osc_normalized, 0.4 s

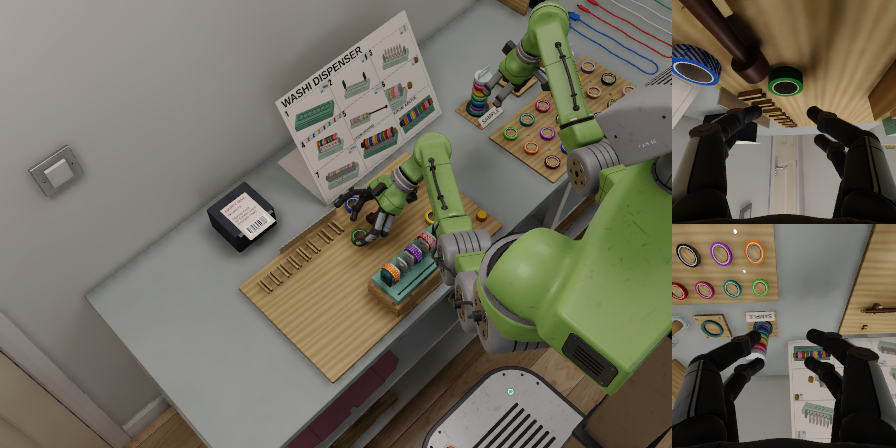R 541 -388 207, 28 0 -96, 0 100 0, 50, tips 18 -33 147, 18 33 147, -18 33 147, -18 -33 147. L 571 64 75, 24 69 -68, -94 33 0, 49, tips 18 33 147, 18 -32 146, -18 -66 146, -18 46 147. Base. Camera -86 640 1462, 42 -33 -84, -68 -74 -5

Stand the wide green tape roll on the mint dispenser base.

[0.000, 0.000, 0.000, 0.000, 0.000, 0.000, 0.20, 0.000, 0.000, 0.000, 0.000, 0.000, 0.000, 0.000, 0.000, 0.000, 0.000, 0.000, 0.000, -0.003, 0.006, -0.136, -0.003, -0.003, 0.000, 0.22, 0.000, 0.000, 0.000, 0.000, 0.000, 0.000, 0.000, 0.000, 0.000, 0.000, 0.000, 0.000, 0.000, 0.000, 0.000]
